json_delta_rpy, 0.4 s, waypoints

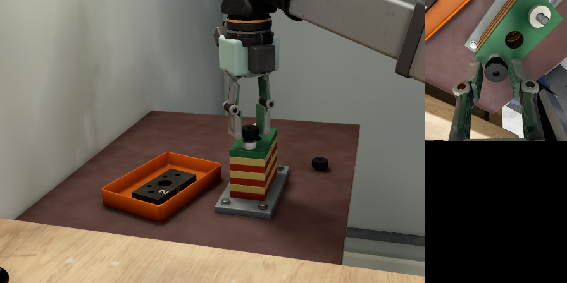R 675 -369 125, 0 0 -100, -74 -67 0, 33. Base. Camera 490 371 399, 29 -89 -36, -95 -30 -3

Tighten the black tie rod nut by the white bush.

{"arm": {"position": {"x": 0.2, "y": -0.2, "z": 0.4}, "rotation": {"roll": -0.1, "pitch": -0.1, "yaw": 8.2}, "grip": 0.19}, "base": {"forward": 0.0, "left": -0.1, "turn_left": 0.0}}
